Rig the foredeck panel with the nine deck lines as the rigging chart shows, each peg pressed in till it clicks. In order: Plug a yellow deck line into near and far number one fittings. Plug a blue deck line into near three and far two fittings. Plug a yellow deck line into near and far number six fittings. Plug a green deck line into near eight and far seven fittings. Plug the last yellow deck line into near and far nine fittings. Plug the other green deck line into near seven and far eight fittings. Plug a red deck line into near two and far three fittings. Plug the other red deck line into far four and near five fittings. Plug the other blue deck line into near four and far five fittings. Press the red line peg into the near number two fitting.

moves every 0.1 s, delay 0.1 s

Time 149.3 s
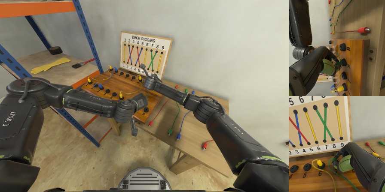C546 R509612403459569560579494561002t518535624i517559625m507545562r490543556l478542551e565586310 L489613345467568565410498456000t516462623i515439625m507455563r490457556l478458551e409558310 E500546

R499504499 L497506501497499500500
R499501499 L497507500
R499499499 L496508500
R500499499
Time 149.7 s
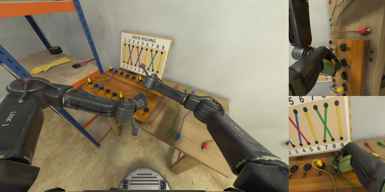C546 R509612403460570559579494561002t517535624i517559625m507545562r490543556l478542551e565586309 L489613344467569564410498456000t515462623i516439625m507455563r490457556l478458551e410558309 E500546

hold
L496509500
hold
L495509500
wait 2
R499499499t501519493i503480492 L497504500t502482493i503519493
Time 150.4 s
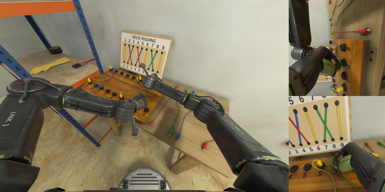C546 R509612403460570559579495561002t517535624i516559625m507545562r490543556l478542551e565585309 L489613344468569565410499456000t515462623i515439625m507455563r490457556l478458551e410558309 E500546

R499498499t500501500i500499500 L499500500t501500500i500501500
Rt500498500i500502500 L499499500t500502500i500498500
R500497499t500496500i500504500 L499498499t500504500i500496500
R502492497500499499500t500492500i500507500m500500502r500499502l500499501e504494502 L500494497t499509500i500493500m500500502r500501502l500501501e502493501
